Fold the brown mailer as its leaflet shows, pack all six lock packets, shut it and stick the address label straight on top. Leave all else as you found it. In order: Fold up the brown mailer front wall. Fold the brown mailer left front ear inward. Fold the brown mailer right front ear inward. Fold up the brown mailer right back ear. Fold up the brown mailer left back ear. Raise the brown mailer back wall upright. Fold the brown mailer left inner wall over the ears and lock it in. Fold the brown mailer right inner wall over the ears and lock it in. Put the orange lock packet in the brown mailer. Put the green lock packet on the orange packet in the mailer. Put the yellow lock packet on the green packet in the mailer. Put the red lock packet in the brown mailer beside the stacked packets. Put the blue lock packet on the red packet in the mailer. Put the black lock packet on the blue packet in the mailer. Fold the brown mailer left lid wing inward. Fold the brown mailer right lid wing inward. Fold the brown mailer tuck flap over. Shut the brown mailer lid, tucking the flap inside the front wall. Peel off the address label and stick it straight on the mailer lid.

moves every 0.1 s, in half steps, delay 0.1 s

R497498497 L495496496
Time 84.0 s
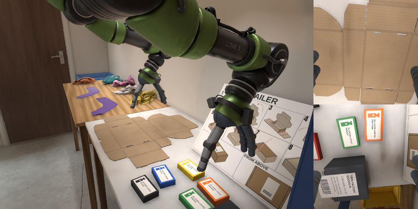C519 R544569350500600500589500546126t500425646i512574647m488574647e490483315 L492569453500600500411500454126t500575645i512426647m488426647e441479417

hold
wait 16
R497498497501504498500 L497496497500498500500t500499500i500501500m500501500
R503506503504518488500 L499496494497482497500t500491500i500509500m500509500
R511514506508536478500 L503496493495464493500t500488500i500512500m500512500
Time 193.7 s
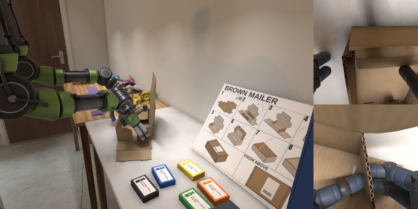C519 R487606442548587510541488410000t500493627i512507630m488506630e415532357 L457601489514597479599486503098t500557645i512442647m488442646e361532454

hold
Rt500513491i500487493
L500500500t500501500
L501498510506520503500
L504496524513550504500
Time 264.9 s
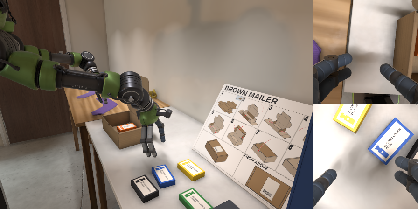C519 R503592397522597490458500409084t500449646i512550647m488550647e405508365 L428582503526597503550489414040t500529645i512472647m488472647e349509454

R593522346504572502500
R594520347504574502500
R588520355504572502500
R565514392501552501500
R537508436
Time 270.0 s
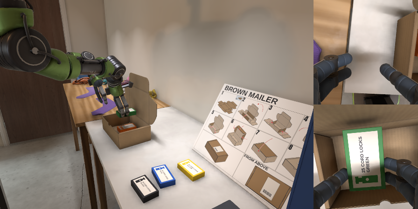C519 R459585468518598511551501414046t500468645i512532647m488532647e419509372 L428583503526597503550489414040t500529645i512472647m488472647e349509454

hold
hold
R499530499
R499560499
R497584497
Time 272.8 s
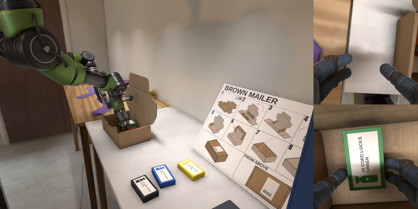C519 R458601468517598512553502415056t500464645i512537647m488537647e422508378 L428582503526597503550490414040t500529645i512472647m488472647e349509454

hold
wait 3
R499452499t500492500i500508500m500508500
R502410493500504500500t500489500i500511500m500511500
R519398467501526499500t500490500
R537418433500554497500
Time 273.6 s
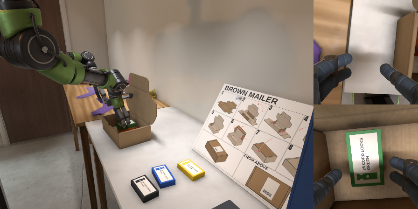C519 R459596469517598513553502415073t500454646i512544647m488544647e421508376 L428583503526597503550489414040t500529645i512472647m488472647e349509454

R559452397500582497500
R574478376502598496500
R586494362503584497500
R591502358501558499500
R597506356500524500500
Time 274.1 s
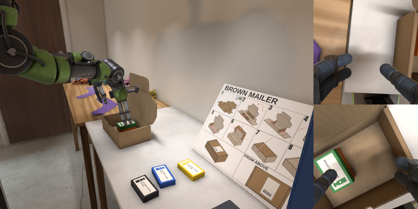C519 R470586450521598504509502400083t500449645i512549647m488549647e413508362 L428582503526597503550489414040t500529645i512472647m488472647e349509454

R599510359497502500500
R606514363499496499500
R613516371500506500500
R622522381500540500500
R630528390499576501500
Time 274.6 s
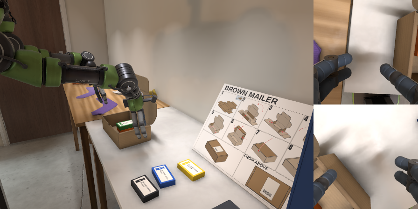C519 R489588424521598502499502400083t500449645i512549647m488549647e407508362 L428582503526597503550489414040t500529645i512472647m488472647e349509454

R635532399497604500500
R639534404497616500500
R640532408497620497500
R636530415499616496500
R603522438499586496500
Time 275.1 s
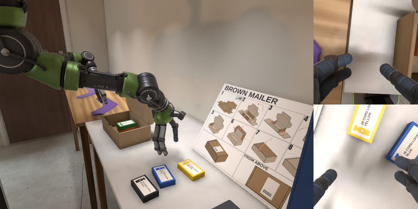C519 R515594403516598489440501420083t500449645i512549647m488549647e419509369 L428582503526597503550490414040t500529645i512472647m488472647e349509454

hold
R526504485500522497500
hold
hold
hold
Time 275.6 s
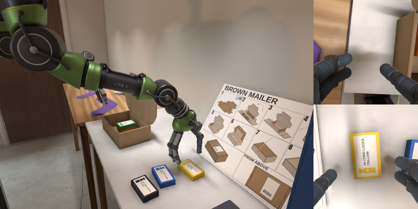C519 R528597395512598484415502448083t500449645i512549647m488549647e431508373 L428582503526597503550490414040t500529645i512472647m488472647e348509454

R499512501t500503500i500497500m500497500
R499528501500502500500t500505500i500496500m500495500
R497542500t500505500i500496500
R497548500t500505500i500495500m500495500
R497544500t500505500i500495500m500495500
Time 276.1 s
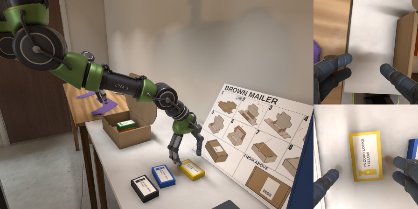C519 R528600396512598483414502448076t500453645i512546647m488546647e433507373 L428582503526597503550490414040t500529645i512472647m488472647e349509454

R499534499t500505500i500495500m500495500
R499522499t500505500i500495500m500495500
R499510499t500505500i500495500m500495500
Rt500505500i500495500m500495500
Rt500505500i500495500m500495500
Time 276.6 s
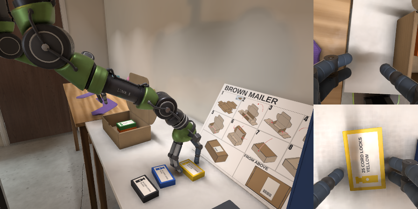C519 R528607395512598483414502449062t500460645i512539647m488539647e436507374 L428582503526597503550490414040t500529645i512472647m488472647e349509454

Rt500505500i500495500m500495500
Rt500505500i500495500m500495500
Rt500505500i500495500m500495500
Rt500505500i500495500m500495500
Rt500502499i500498499m500498499
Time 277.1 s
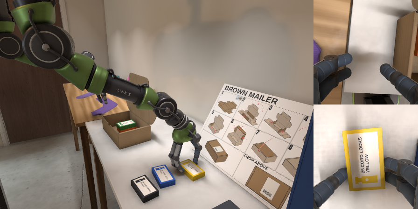C519 R528607395512598483414502449049t500467646i512533647m488533647e437507374 L428582503526597503550490414040t500529645i512472647m488472647e349509454

R497494500t500507499i500494499m500494499
R494464502t500512497i500491498m500490498
R484434509499496499500t500514497i500490498
R449424529500474497500t500514497i500489498m500489498
R408434550500450494500
R377448569502432490500
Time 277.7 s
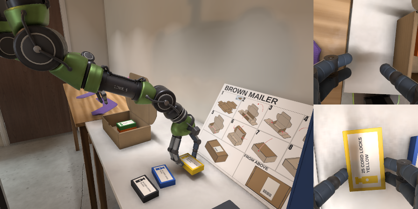C519 R526600397513598483416502446047t500468645i512532647m488532647e430508373 L429582503526597503550490414040t500529645i512472647m488472647e349509454

R363456578502422490500
R360462584503418492500
R360466586502414496500
R361466588500410500500
R363466592497406505500
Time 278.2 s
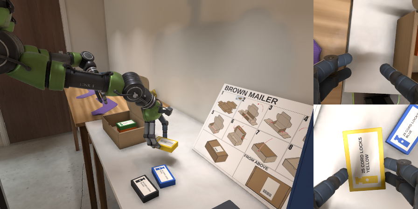C519 R502591412524597493452506413047t500468645i512532647m488532647e408508364 L428582503526597503550490414040t500529645i512472647m488472647e349509454

R369468600497404508500
R377472609495406510500
R391480621497418508500
R404486633498432504500
R415492642500442503500
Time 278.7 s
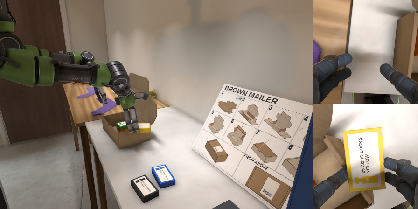C519 R477585432521598504511502401047t500468645i512532647m488532647e405507358 L428582503526597503550490414040t500529645i512472647m488472647e349509454

R421496650501448501500
R426498651501450501500
R432498646501454501500
R448496607501466501500
R468496563
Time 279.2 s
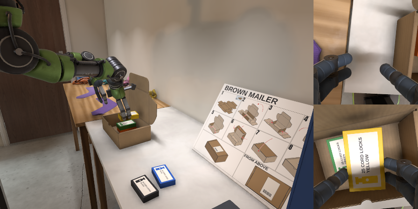C519 R462585460518598511546501411047t500468645i512532647m488532647e416509367 L428582503526597503550490414040t500529645i512472647m488472647e349509454

hold
R495498507501496501500
hold
hold
hold
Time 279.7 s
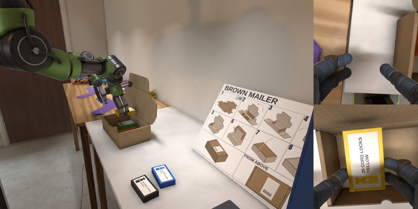C519 R458584468517598512553502415047t500468645i512532647m488532647e419509372 L428582503526597503550490414040t500529645i512472647m488472647e349509454

hold
hold
R500536500
R500568500
R501576499
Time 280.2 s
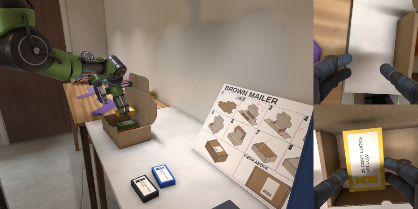C519 R459585469516598513553502415047t500468645i512532647m488532647e419509373 L428582503526597503550489414040t500529645i512472647m488472647e349509454

R500558497
R500532497
hold
hold
hold
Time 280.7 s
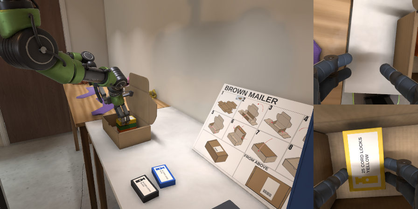C519 R459596469516598512553502415047t500468645i512532647m488532647e421508376 L428582503526597503550490414040t500529645i512472647m488472647e349509454

hold
R499500499t500510498i500491498m500491498
Rt500503500i500497500m500497500
Rt500499500i500501500m500501500
Rt500498500i500502500m500502500
Rt500497500i500503500m500503500
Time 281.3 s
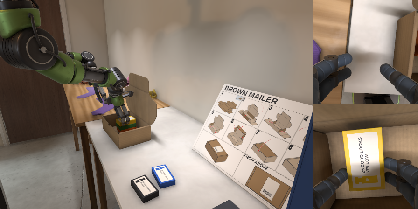C519 R459596469517598513553502415049t500467645i512533647m488533647e421508376 L428582503526597503550489414040t500529645i512472647m488472647e349509454

Rt500496500i500504500m500504500
Rt500494500i500505500m500505500
hold
Rt500497500
hold
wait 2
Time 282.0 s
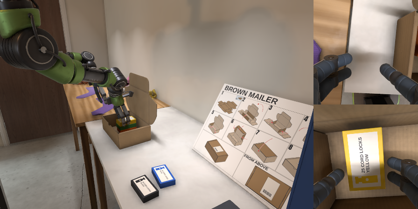C519 R459596468517598513553502415062t500460645i512539647m488539647e421508376 L428582503526597503550490414040t500529645i512472647m488472647e349509454

R501456492500506500500t500492500i500508500m500508500
R506420476501516501500t500489500i500511500m500511500
R521420436502548506500
R535448392502580511500
R547480357505608514500
R552494342506618516500
